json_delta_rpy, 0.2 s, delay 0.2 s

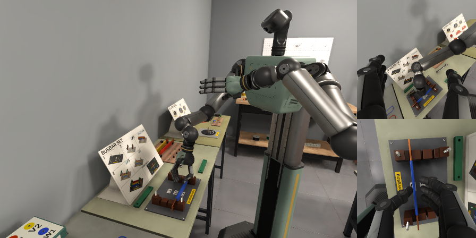R 573 12 945, 25 11 -96, 75 -65 12, 13, tips 0 -16 145, 23 15 147, 0 15 147, -23 15 147. L 434 49 1381, 37 -85 -37, -88 -21 -42, 126, tips 0 76 145, 23 -74 147, 0 -74 147, -23 -74 147. Base. Camera 906 837 1548, -34 -89 -31, -93 36 1

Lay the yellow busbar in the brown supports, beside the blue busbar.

{"right": {"position": {"x": -8.0, "y": -44.7, "z": 5.2}, "rotation": {"roll": 0.0, "pitch": 0.1, "yaw": 0.3}, "grip": 0.12}}
